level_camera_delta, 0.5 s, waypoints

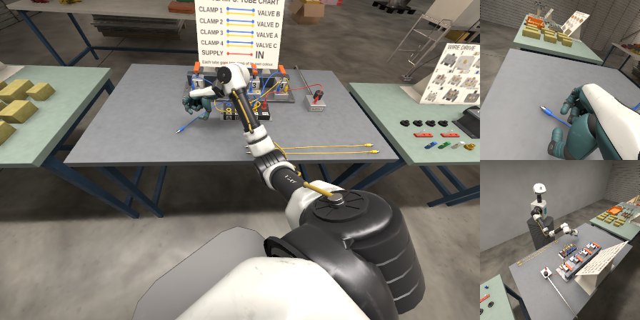R -150 425 498, -29 92 -26, -90 -18 39, 13, tips 17 27 107, 17 67 108, 6 43 74, -10 41 66, -21 39 60. Base. Camera 503, 5 82 58, 100 -6 0

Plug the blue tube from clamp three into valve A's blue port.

R455543533473526492499t500500500i500499500m500500500r500500500l500500500 B500500500
